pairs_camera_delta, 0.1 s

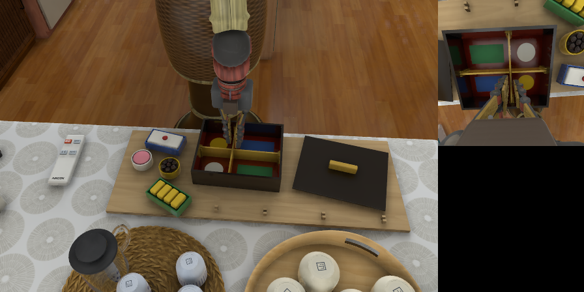R 38 -24 968, 5 65 76, -99 -8 13, 13. Camera 792, -4 -65 -76

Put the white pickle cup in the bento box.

position x=-10 y=-33 z=-39 rotation rx=+0.1 ry=+0.0 rz=+0.0 grip=+40
